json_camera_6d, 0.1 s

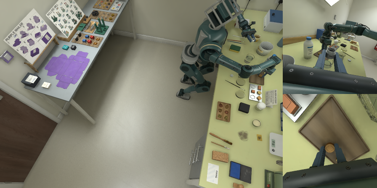R 1105 -175 1535, 8 47 88, -68 -62 40, 29. L 1030 -497 1540, 12 90 -42, -99 14 2, 24. Base. Camera 2184, -8 -47 -88
{"right": {"position": [1.105, -0.175, 1.535], "rotation": [-0.732, 0.628, -0.265, -0.676, -0.621, 0.396], "gripper": 0.029}, "left": {"position": [1.030, -0.497, 1.540], "rotation": [-0.075, -0.415, -0.907, -0.990, 0.142, 0.017], "gripper": 0.024}, "base": [0.000, 0.000, 0.000]}

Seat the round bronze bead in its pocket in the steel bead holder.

{"right": {"position": [1.105, -0.176, 1.535], "rotation": [-0.732, 0.628, -0.265, -0.676, -0.621, 0.396], "gripper": 0.025}, "left": {"position": [1.030, -0.497, 1.540], "rotation": [-0.075, -0.414, -0.907, -0.990, 0.142, 0.017], "gripper": 0.000}, "base": [0.000, 0.000, 0.000]}
